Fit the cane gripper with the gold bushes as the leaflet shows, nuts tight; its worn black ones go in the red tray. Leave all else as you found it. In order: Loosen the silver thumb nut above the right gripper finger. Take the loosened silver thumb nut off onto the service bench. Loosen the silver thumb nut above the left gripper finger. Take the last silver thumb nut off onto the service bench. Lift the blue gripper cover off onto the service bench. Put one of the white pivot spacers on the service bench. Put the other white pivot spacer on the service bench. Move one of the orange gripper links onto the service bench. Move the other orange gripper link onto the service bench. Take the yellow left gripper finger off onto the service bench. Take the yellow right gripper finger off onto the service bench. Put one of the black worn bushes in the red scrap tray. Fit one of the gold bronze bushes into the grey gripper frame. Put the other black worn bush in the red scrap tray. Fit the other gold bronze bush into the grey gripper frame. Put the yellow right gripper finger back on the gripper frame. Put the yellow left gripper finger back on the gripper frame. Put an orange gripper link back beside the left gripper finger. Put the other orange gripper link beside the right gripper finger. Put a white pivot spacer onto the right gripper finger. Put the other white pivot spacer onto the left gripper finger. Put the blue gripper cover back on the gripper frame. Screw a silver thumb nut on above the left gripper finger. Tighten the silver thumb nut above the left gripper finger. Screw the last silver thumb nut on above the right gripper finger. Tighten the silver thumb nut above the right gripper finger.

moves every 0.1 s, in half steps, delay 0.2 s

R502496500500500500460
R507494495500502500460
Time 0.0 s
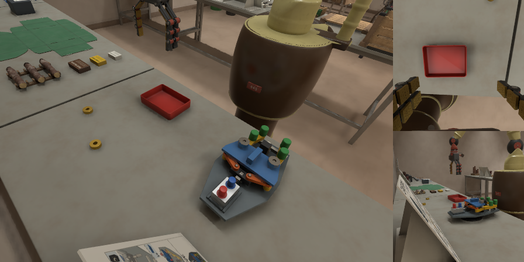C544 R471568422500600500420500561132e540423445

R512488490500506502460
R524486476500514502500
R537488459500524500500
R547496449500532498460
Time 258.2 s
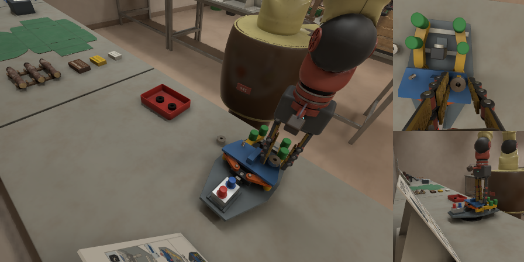C544 R556594329500600500588500452036e567440389

R500496502500500500481
hold
R500496502
hold
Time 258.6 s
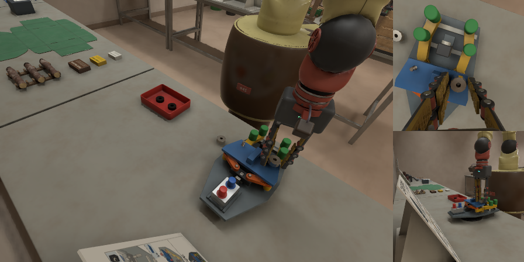C544 R556594330500600500592500462036e567440389

hold
hold
hold
hold
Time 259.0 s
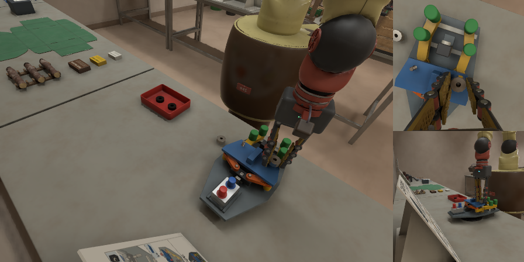C544 R556594329500600500592500462029e567440389

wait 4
R499494504
hold
hold
R501494504500548500500
R501494504500594498500
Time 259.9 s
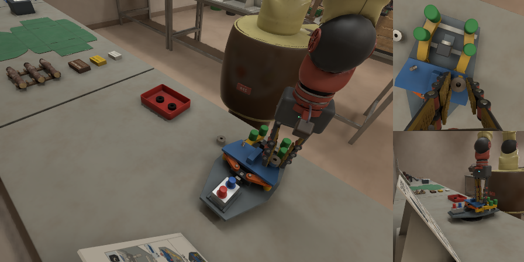C544 R556594329500600500592500462028e567440389

R501494504498610498500
R501494504500612500500
R501494504500612500500
R501494504500612500500
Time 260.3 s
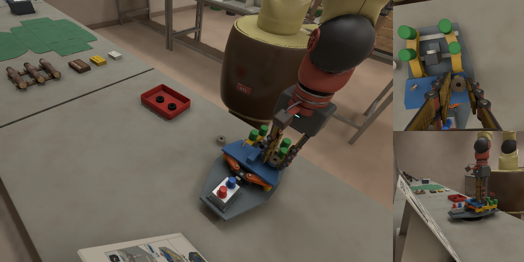C544 R556594329500600500559500419028e567440390

R501494504500612498500
R501494504500612498500
R501494504500612500500
R501494504500612500500
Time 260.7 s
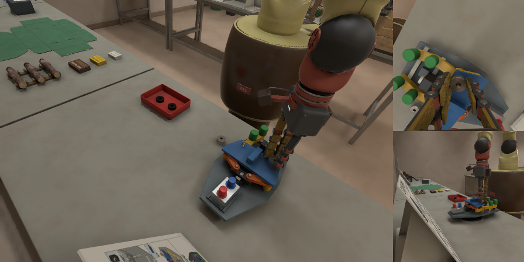C544 R556594329500600500479500402028e567440390

R501494504500612498500
R501494504500612498500
R501494504500612498500
R501494504500612498500
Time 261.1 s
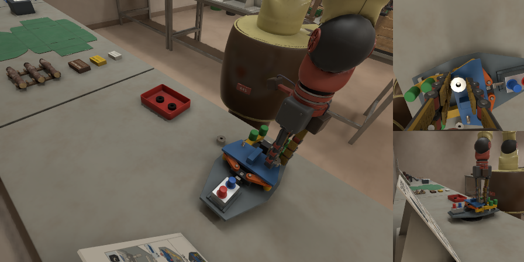C544 R556594330500600500414500450028e567440390

R501494504500612500500
R501496504500612500500
R501496504500612498500
R501496504500612498500
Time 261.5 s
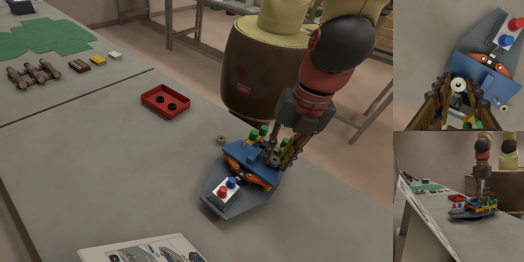C544 R556594330499600500405499531028e567440389

R501496504500612500500
R501496504500614500500
R499496504500614500500
R499496504500612500500
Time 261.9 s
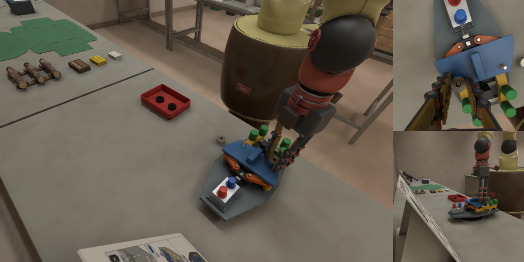C544 R556595330500600500459500591028e567440389

R499496504500612500500
R499496504500612500500
R499496504500610500500
R499496504500610500500
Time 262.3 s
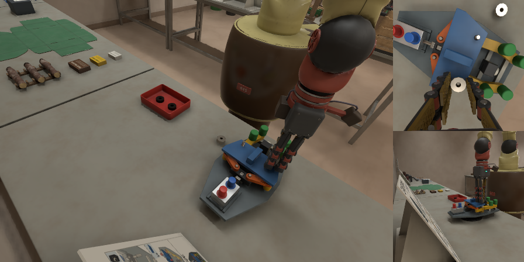C544 R556595330500600500531500595028e567440389

R499496504500612500500
R499496504500604500514
R501496504500564500508
R501496504500524500500
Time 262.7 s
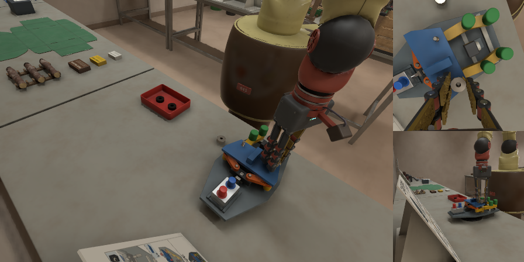C544 R556595330500600500591500541028e567440389

hold
hold
hold
R500496502500490500500
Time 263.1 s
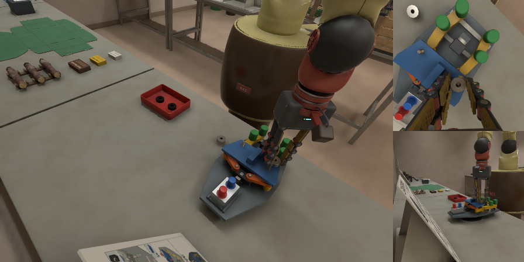C544 R556595330500600500600500501030e567440389

R498496502500452500500
R500496500500412500500
R502496500498392500500
R502496502498390500500
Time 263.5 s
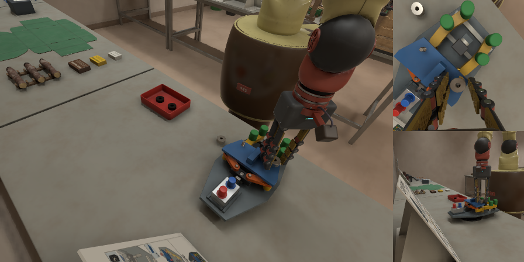C544 R556594330500600500599500517036e567440389

R499496504500390500500
R499496504500388500500
R500496502500388500500
R500498502500388500500
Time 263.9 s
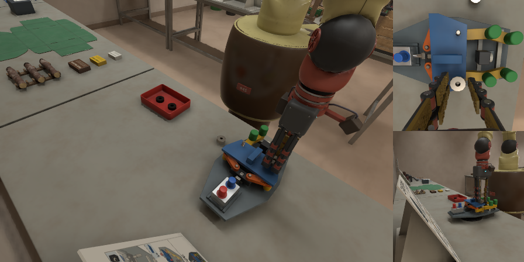C544 R557594330500600500564500577036e567440389

R500498502500388500500
R499496504500390500500
R499496504498390500500
R500496502498388500500
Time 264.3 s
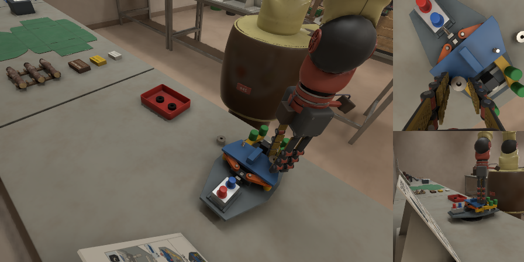C544 R557595329500600500474500597036e567440389

R500496502500388500500
R500496502500390500500
R500498502500390500500
R499496504500388500500
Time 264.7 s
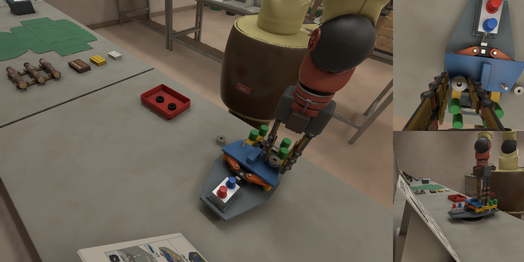C544 R557594329500600500411500546036e567440389

R499496504500388500500
R500496502498388500500
R500498502498388500500
R500496502498390502500
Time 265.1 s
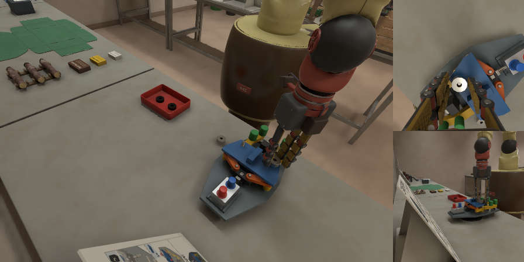C544 R557594330500600501406501465036e567440389

R500496502500390502500
R499496504500388500500
R500496502500388500500
R500496502498390500500
